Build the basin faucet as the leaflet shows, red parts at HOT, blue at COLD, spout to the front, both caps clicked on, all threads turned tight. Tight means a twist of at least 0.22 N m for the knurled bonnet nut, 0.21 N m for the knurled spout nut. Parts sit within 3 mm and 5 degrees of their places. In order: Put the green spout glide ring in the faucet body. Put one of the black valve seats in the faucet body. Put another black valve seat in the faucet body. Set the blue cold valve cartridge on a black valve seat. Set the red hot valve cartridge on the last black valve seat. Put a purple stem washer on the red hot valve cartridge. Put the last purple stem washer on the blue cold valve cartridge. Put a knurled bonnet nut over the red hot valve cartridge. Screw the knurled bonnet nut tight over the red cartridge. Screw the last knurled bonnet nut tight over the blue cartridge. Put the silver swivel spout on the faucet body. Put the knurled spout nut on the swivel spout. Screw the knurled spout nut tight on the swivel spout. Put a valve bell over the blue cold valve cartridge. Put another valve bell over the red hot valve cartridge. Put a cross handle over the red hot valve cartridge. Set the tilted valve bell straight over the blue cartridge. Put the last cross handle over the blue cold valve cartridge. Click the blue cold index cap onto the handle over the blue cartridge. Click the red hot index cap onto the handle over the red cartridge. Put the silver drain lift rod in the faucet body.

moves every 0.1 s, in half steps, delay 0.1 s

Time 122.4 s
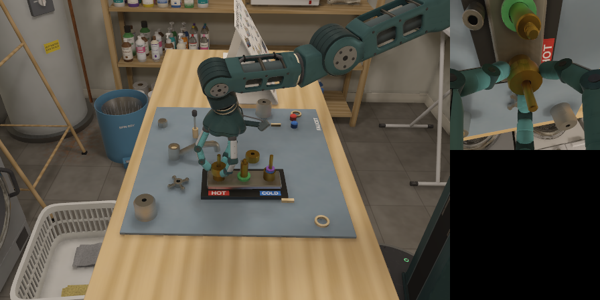C537 R498657436487597480449476417035t500473651i523513651m479512652e559587451

R499500498497412500500
R496498498498394501500t500501500i499500500
R497500500500390500500m502499499
R496500498500390500500m503498499
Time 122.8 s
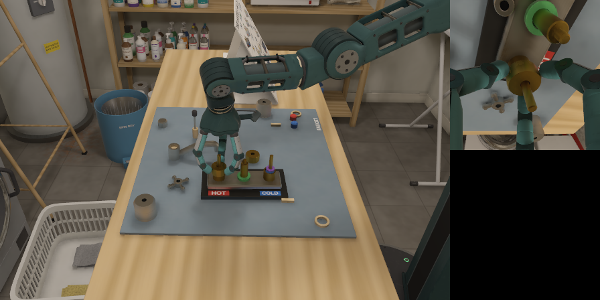C537 R498657436500597476497476403038t500471651i523513651m477513652e561592451

R496500498501390502500t500502499
R497500497501392502500
R497500497500392500500m503498499
R499500498499392498500i499499499
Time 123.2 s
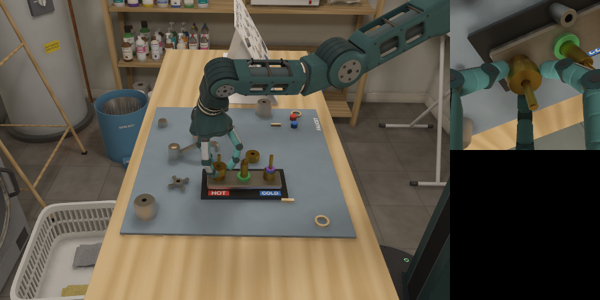C537 R498657436518597484570476433037t500472651i524514652m479512652e564597452

R499500498500398500500t500499501m502499500
R498500501498436501500t500504499i492495497m507496497
R500500503498486501500t500509497i485491494m513492494
R498500504500544500500t500511496i483490493m515491492
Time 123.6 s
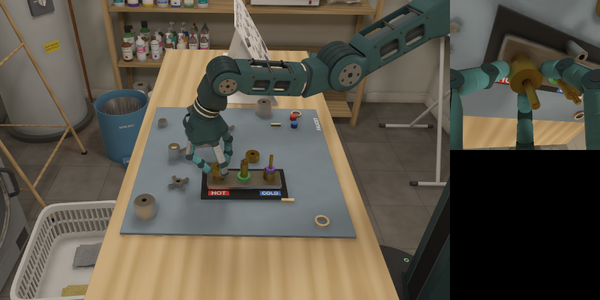C537 R498657436524597499597476492037t500472651i524514652m479512652e564599453

R499500506500588500500t500509497
R501500504500606500500i485492494
R501500504500608500500
R504500505500608500500
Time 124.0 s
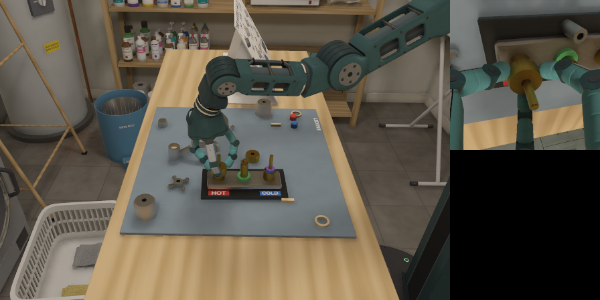C537 R498657436520597486579476444034t500473651i522513651m480512651e564598452

R505500503503610500500m514492493
R504500502502610499500
R506500501500608500500
R506500501500608500500
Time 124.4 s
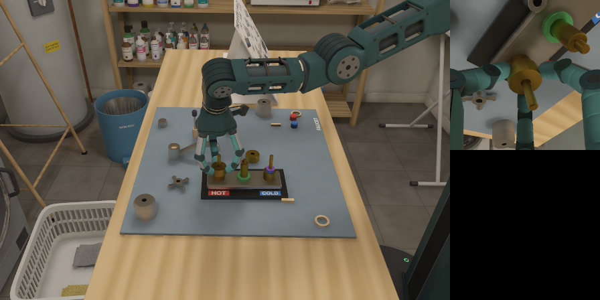C537 R498657436503597476512476404034t500473651i522513651m480512651e562592451

R506500501500600500500
R506500501500562500500
R504500499500522500500
R503500500
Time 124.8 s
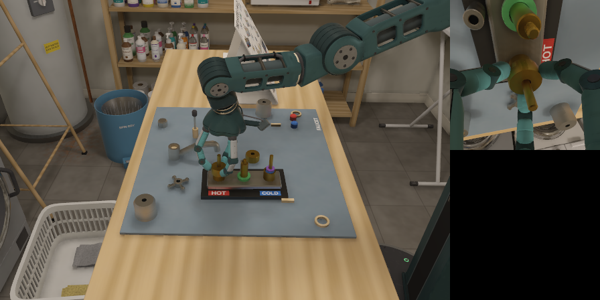C537 R498657436487597480449476417034t500474651i522513652m480512651e560588451

hold
Rt500507498i489494495m511493495
Rt500502500i496498499m504498499
R502500499500492500500t500499500i501500500m499500500
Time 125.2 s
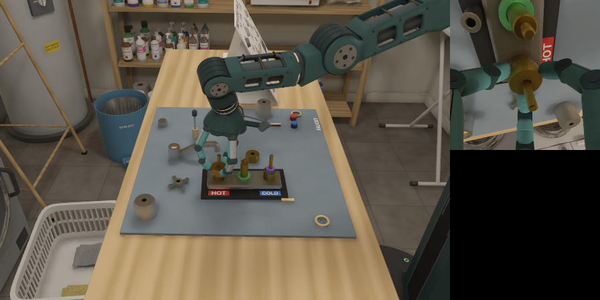C537 R498657436487597480448476418034t500474651i522513652m480512652e560588451

R500500500499456498500
R499500498499416498500
R496500498500396500500
R494500499500400503500t500497501i499499500m499500500
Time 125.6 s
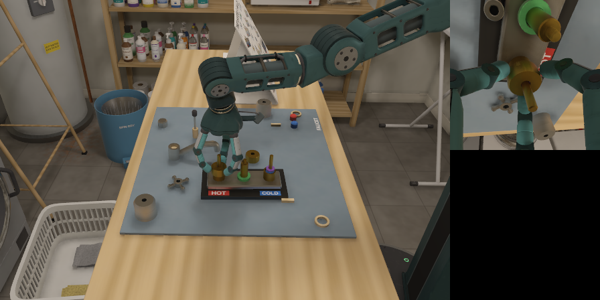C537 R498657436497597476484476404038t500472651i523514652m477513652e560589451

R497500500500438503500i497498501
R498500501501484502500
R500500500501538502500t500501500i499499499m503498499
R502500499500582500500t500507498i493496496m509495496
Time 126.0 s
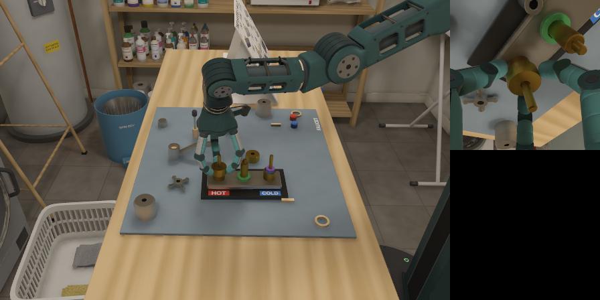C537 R498657436504597477515476404039t500470652i522513653m476514652e562593451

R502500499498600501500t500512496i487492493m515491493
R501498502501596502500t500512496i486492493m516491493
R501498502500560500500
R501498502500522500500
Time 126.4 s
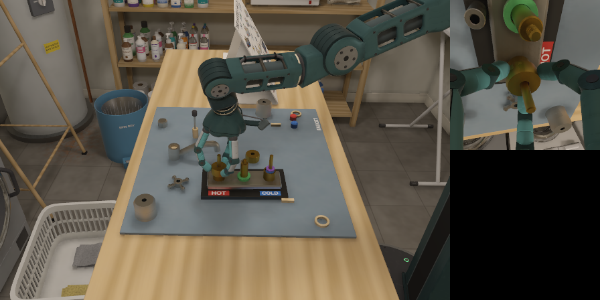C537 R498657436488597480451476416034t500473651i520512651m478512651e560588451

R500498503
hold
hold
Rt500508497i490494496m511493495
R500498503500492500500t500503499i497498499m504498499
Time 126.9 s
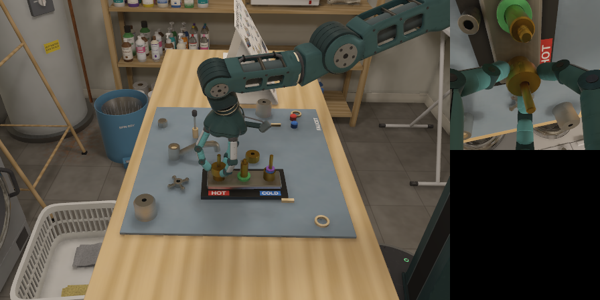C537 R498657436487597480448476418034t500473651i520512651m478513652e559587451

R497498503500458500500t500499500i501500500m499500500
R497498503500422500500
R497498503500406500500
R496500501500404500500
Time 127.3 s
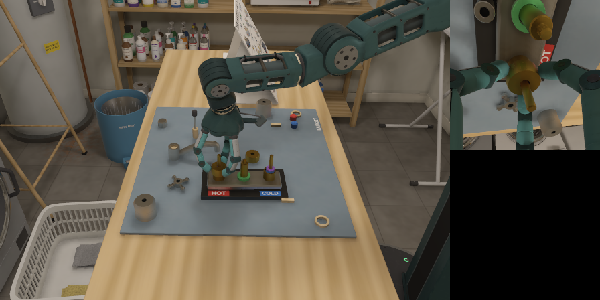C537 R498657436494597477475476406037t500471652i522513652m477513652e560589451

R496500498500404500500
R497502500500410500500t500501501i501501501m501499501
R498500501500444500500t500503499i495497498m505497498
R498500501t500515494i480489490m519489490
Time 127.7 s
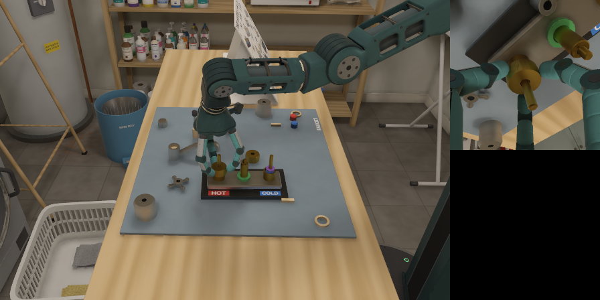C537 R498657436511597479542476413038t500471652i523513652m477513652e563594451

Rt500525488i469482480m531482480
R500500500500508500500t500520491i473485484m526485484
R500500500500540500500t500522490i471483482m529483482
R501500502498570501500t500521490i472484483m528484483
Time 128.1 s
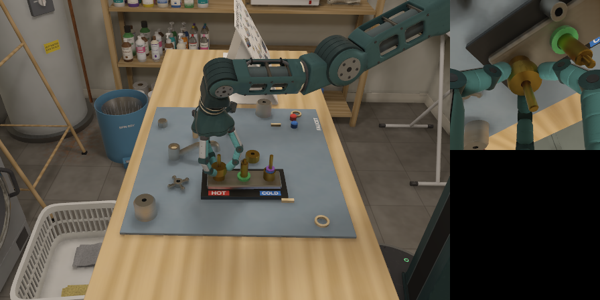C537 R498657436512597480547476415033t500474651i521512651m479512651e563595451

R501500502501554502500t500519491i474485485m525485485
R500500500500520500500t500522490i471483482m528484482
Rt500525487i468482478m532482478
Rt500524488i469482479m531482479
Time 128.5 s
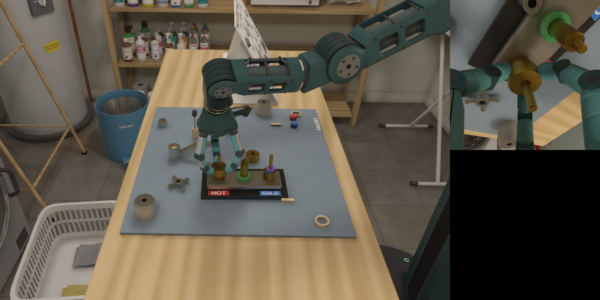C537 R498657436504597477516477404032t500474651i521512651m479512651e562593451

R500500500500508500500t500526487i467481477m533481477
R500500500500542500500
R503500500500570500500t500523489i469483480m531482480
R501498502500552500500t500519492i475486485m525485485
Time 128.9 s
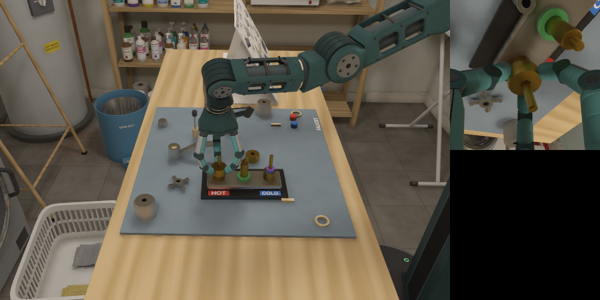C537 R498657436501597476503476403032t500475651i521512651m479512651e561592451

Rt500522490i472484482m528483482
R500500500500504500500t500517492i476487486m524486486
Rt500520490i473485483m527484483
Rt500523488i470483480m530482480
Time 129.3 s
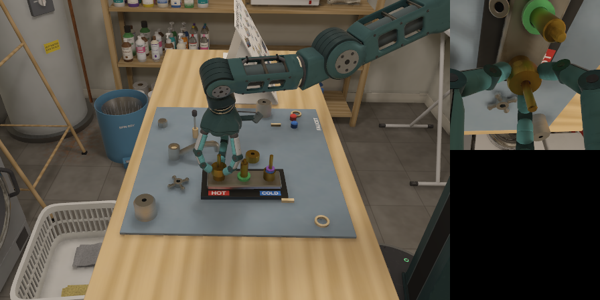C537 R498657436495597477481477405032t500474651i521512651m479512651e561590451

R500500500499506498500t500526487i467481477m533481477
R500500500499540498500
R502498499500570500500
R502498499500554500500
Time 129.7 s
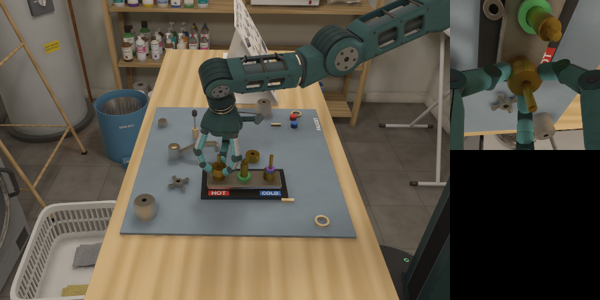C537 R498657436493597478469476408032t500475651i521512651m479512651e560588451

hold
Rt500523489i470483481m530482480
Rt500526487i467481477m533481477
hold
hold
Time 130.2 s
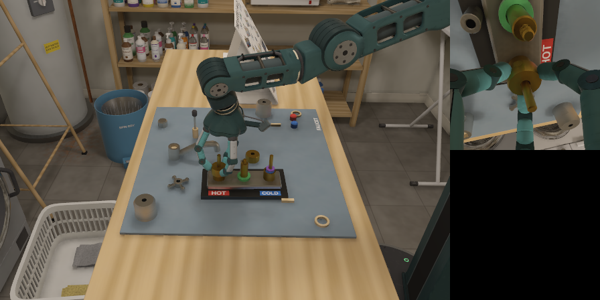C537 R498657436488597480448477418032t500475651i520512651m479512651e559586451

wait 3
Rt500514495i482490491m518489491
Rt500501500i499500500m501500500
Rt500499500i501500500m499500500
R500500500500496500500
R497500500498460501500
R497500500498422501500
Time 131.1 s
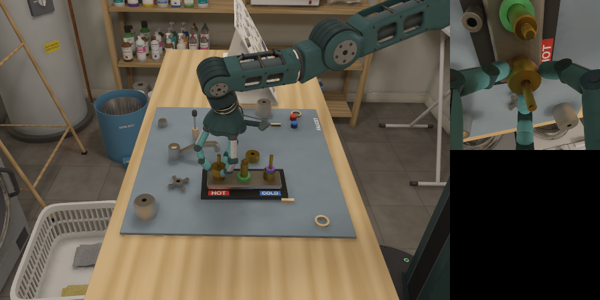C537 R498657436489597479453476415037t500472651i523513652m478513652e559585451

R497500500500406500500t500502499
R497500500502410499500t500503500i495497499m504497499
R497500500501446502500t500514495i481489491m519489491
R500502500500482500500t500525488i469482480m530483480
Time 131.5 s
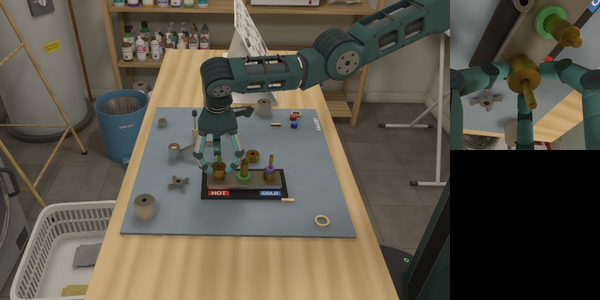C537 R498657436504597476513476404035t500472651i522513652m479512651e561591451

Rt500528485i466480475m533481476
R500502500500508500500t500527486i466481476m532482477
R501500502500542500500
R503500500498576501500
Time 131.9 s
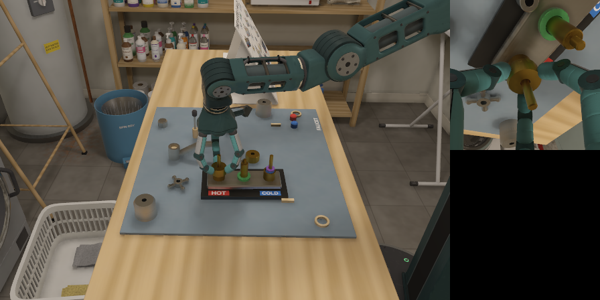C537 R498657436503597477510476403032t500474650i521512651m480511650e561592451

R504500499498592501500
R504500499500590500500
R503500500502556499500
R502500499500520500500
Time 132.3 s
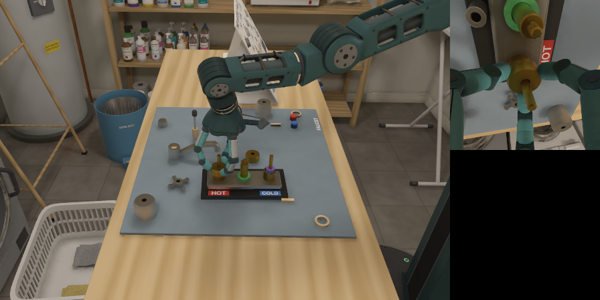C537 R498657436488597480451476416032t500474650i521512651m480511651e560588451

hold
hold
Rt500520491i474485484m525486485
Rt500507498i490494496m509495496
Rt500499500i500500501m499500500
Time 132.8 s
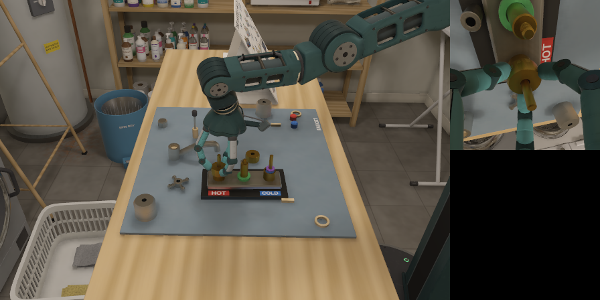C537 R498657436487597480449476417032t500474651i521512651m480511651e559586451

Rt500499500i501501500
hold
hold
hold
hold
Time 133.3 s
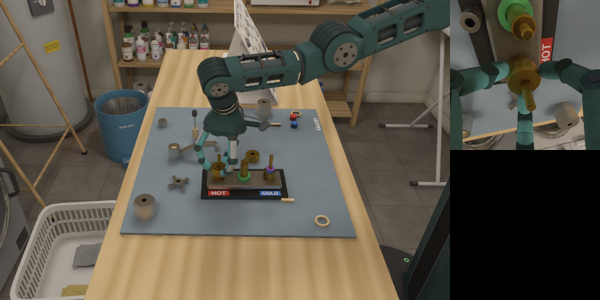C537 R498657436487597480448476418037t500472651i523513651m478513651e559587451

hold
R500502500t500501499
Rm502499499
Ri499499499
Rm502499499
Rt500502500m502499499
R500498500500496500500
R501494502500486503500i498499500m503498499
R500488500498476504500
R500482500498470507500
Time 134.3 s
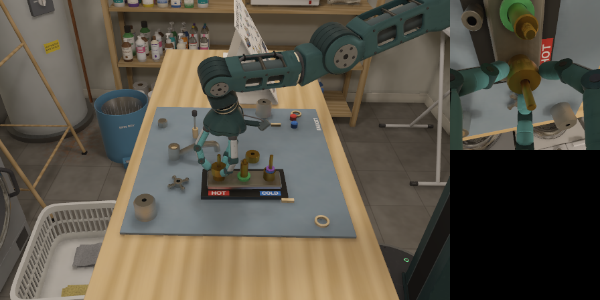C537 R498657436487597479452476415036t500472651i523513651m478513651e560590451

R501480502498466507500t500502499
R503480500498464507500i500500501m499500500
R498480501498464507500i501500500
R497482500498464507500t500499500i503502500m496503501
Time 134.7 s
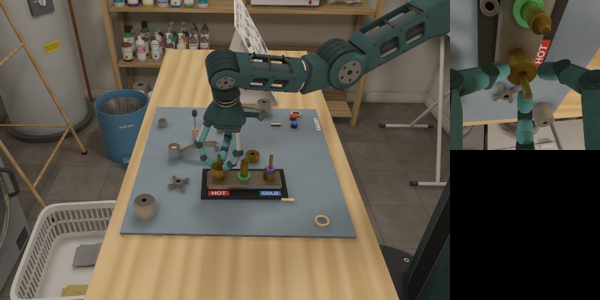C537 R498652436488596475476473407032t500473650i521512651m481511650e564598452

R498472501499464508500t500498502i504502501m495503502
R501452502499466508500t500497502m495503502
R504444505499466506500
R508452509502466506500
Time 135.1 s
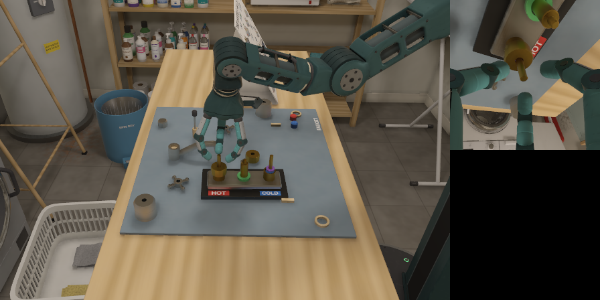C537 R498645436490595471504471404040t500472652i524514652m476514652e566602453

R513474515506466508500t500496500i504502500m496502500
R519498523509466508500
R526512528511466507500
R527518529511464507500
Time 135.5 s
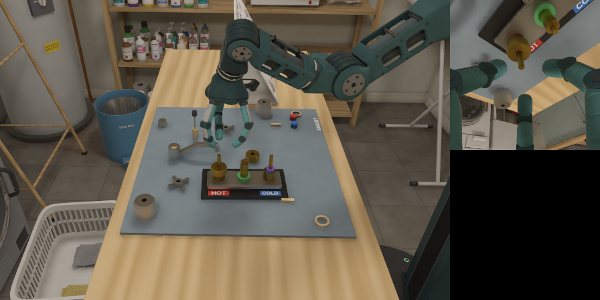C537 R501639440493596473530476408047t500468652i527516652m473516652e569606455

R524520529511464507500
R523522528511466507500
R522524526511466507500
R523524528511464507500
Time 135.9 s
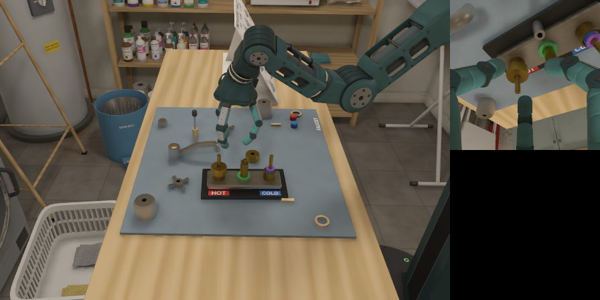C537 R507643446494598479555486418049t500467652i529517652m471517652e576616458

R523524528511464507500
R525524526512466505500
R525522526511466504500
R525522526511466504500
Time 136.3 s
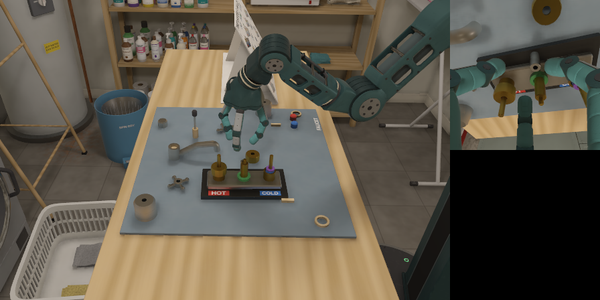C537 R512649453494599486576495435049t500467652i529517652m471517652e584624461

R524526529511476501500
R524528529512496495500
R523532528512510493500
R521540522509510492500
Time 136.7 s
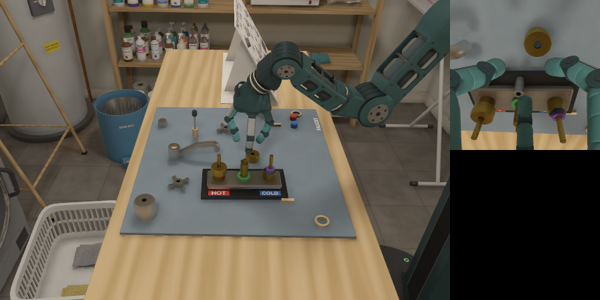C537 R517654459496600494585500448049t500467652i529517652m471517652e591629464

R514536514508506494500
hold
hold
hold
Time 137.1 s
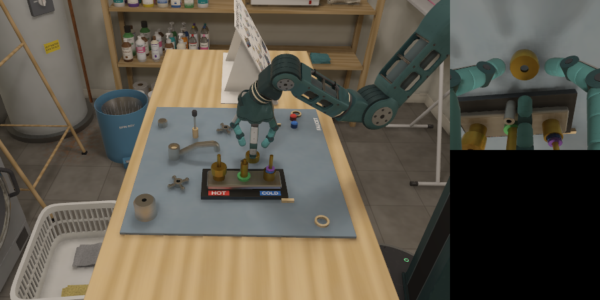C537 R520661463500600500582500443049t500467652i529517652m471517652e594631464

hold
R500506503
R498514504500498500500
R500518503
R500520500
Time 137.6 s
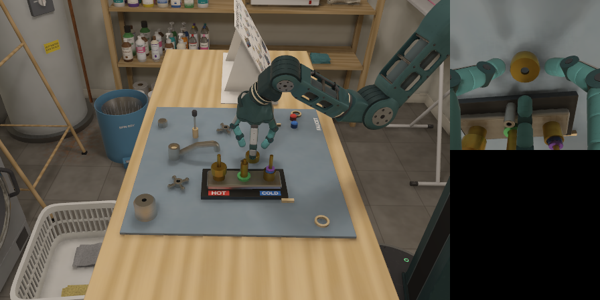C537 R520662463500600500583500444049t500467652i529517652m471517652e594631465

R500524500
R500524500t500501500i498499500m502499500
R500514500t500507500i493496500m507496500
Rt500503501i499499500m501499500
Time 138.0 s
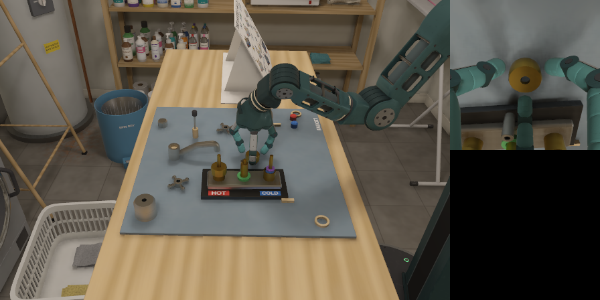C537 R520667463500600500583500444049t500467652i528516652m472516652e596632465

Rt500504499i494497498m505497498
R500500500500502500500t500501500i498499500m501499500
Rt500504500i497498500m503498500
Ri502501501m502499501
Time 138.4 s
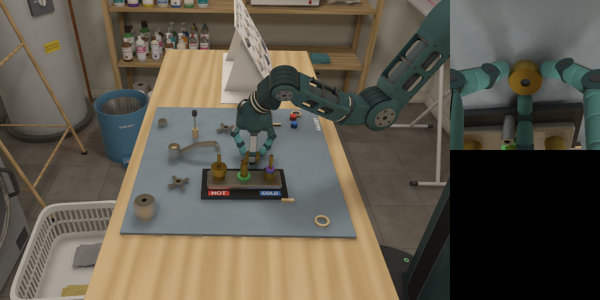C537 R520668463500600500582500443038t500472652i524514652m476514651e596632465

Rt500504501m503498501
Rt500501500i498499500m501500500
Rt500505498i492495497m506496497
R503492500t500508496i487493495m510494495e502492499
R500476500i490494496e502476499
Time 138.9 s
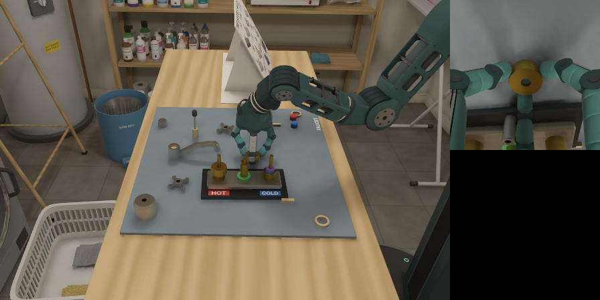C537 R520667463500600500582500443035t500475652i523513652m478513652e596632465

R500460500t500508497i489494496m510494496e499462498
R500448500e499458498
R500448500t500509497i488493495m512493495e497458500
R500458500t500510496i487492494m513492494e499460498
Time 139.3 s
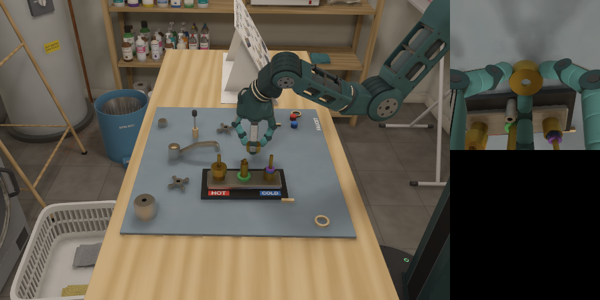C537 R520658463500600500582500443034t500476652i523513652m478513652e595625465

R500464500t500511495i485492493m514491493e502462499
R500462500i484491493m515491493e500460500
R500462500e502460499
R500472500e504462499
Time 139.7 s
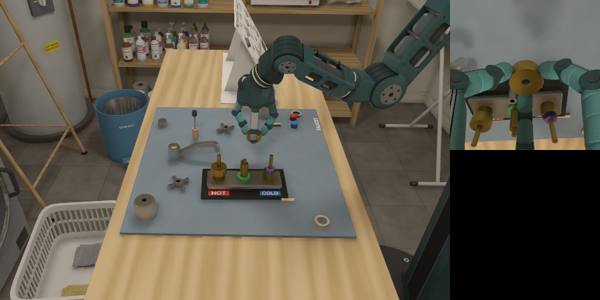C537 R520649463500600500582500443033t500476652i522513652m479512652e595616465

hold
hold
hold
hold
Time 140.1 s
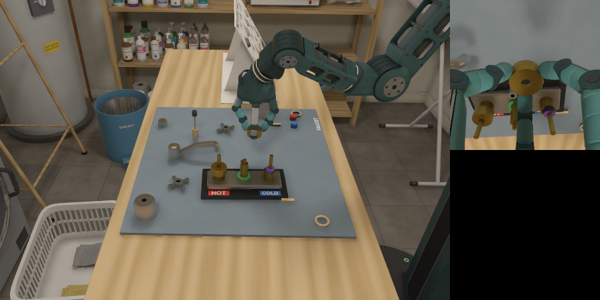C537 R520647463500600500582500443033t500476652i522513652m479512652e596612465

hold
R507484484501494502500
R515472462501488502500
R521470438500482500500
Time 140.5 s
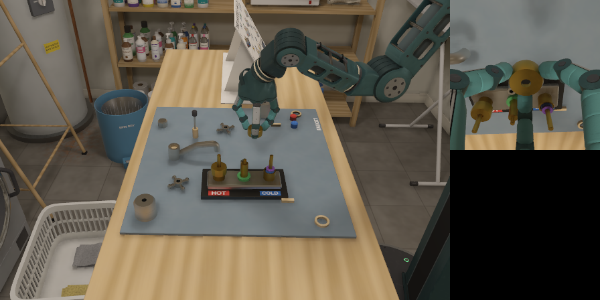C537 R521645460499600500584501446033t500476652i522513652m479512652e596612464

R527472420500478497500
R529476413502476499500
R527482420500476500500
R521498441499484498500
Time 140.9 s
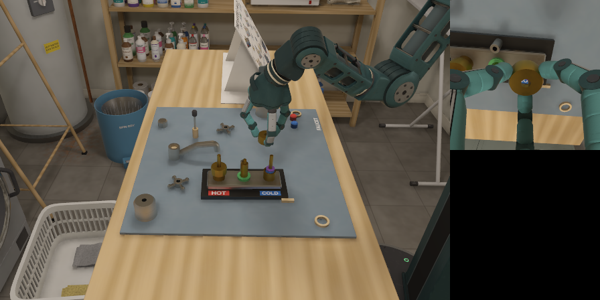C537 R527639443500600501592501461033t500476652i522513652m479512652e598612458

R512512464499490498500i485492493m515490493
R506512485i485492493m515490493
Ri485492493m514490493
R500498500498500501500i485492493m514490493
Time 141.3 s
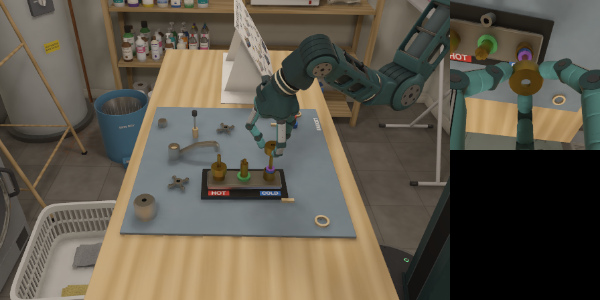C537 R529641436500600501594500467033t500476652i522513652m479512652e600612455

R500498500i484492493m514490493
Rm514490493
R498500501m514490493
R498510501i485492493m514490493
R497520500i485492493m514490492
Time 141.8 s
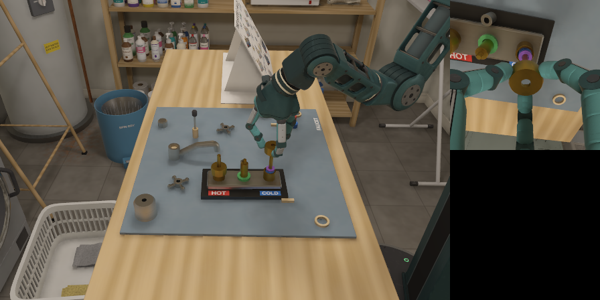C537 R529641436500600500594500467033t500476652i522513652m479512652e600612456

R500526500i484492493m514490492
R500526500i484492493m514490493
R500522500i484492493m514490493
R501520502i484492493m514490493
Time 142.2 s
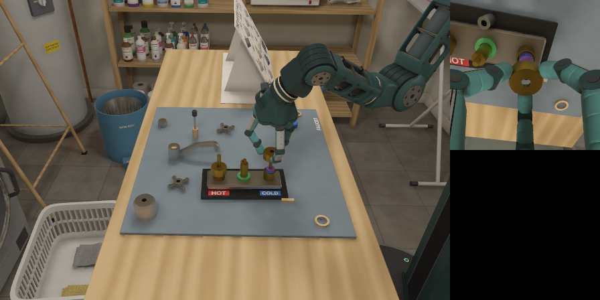C537 R529646436500600500594500467033t500476652i522513652m479512651e601613456

R501524502i484492493m514490493
R500526500i484492493m514490493
R500528500i484492493m514490493
R500526500i484492493m514490493
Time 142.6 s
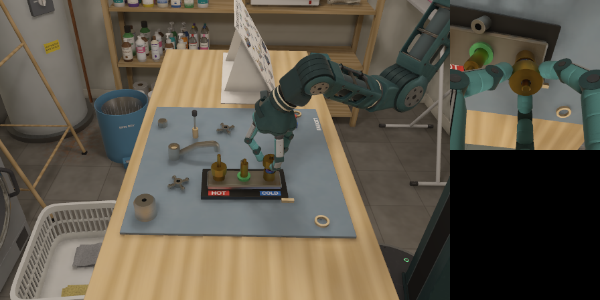C537 R529652436500600500594500467033t500476652i522513652m479512651e603614457

R500518500i484492493m514489493
R500508500i484492493m514489493
Ri484492493m514489493
Ri484492493m514489493
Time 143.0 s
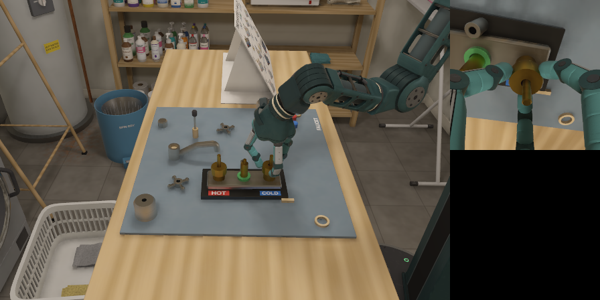C537 R529656436500600500594500467033t500476652i522513652m479512651e604615458

Ri484492493m514489493
R500500500i484492493m514489493
R500500500500506500500i484492493m514489493
R500500500500540500500i484492493m514489493
R500500500500578500500i484492493m514489493
R500500500500596500500i485492494m514489493
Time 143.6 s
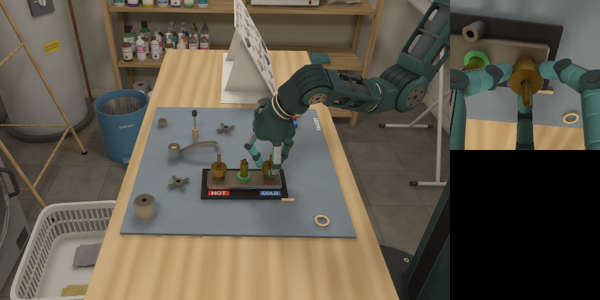C537 R529656437500600500589500455033t500476652i522513652m479512651e603614456

R500500500500598500500m514489493
R500500500500598500500m514489493
R500500500500590500500t500508497i488494495m510491495
R500500500500556500500t500503499i496498499m504497499
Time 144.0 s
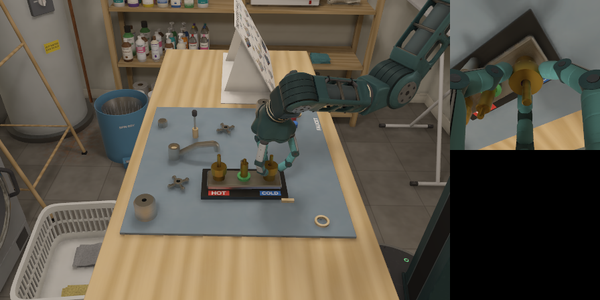C537 R529656437500600500536500407033t500476652i522513652m479512651e593607450

R500500500501512502500t500499500i501500500m499500500
R500500500501458502500t500499500
R502502499503414503500t500498500i501501500m498501500
R503500500504394505500
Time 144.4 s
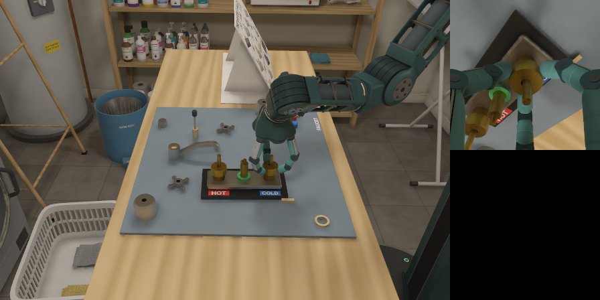C537 R529656437499600500526501403036t500474652i524514652m477513652e592606450

R501498502505392506500
R501500502505392506500
R501500502504392505500
R501500502504394505500
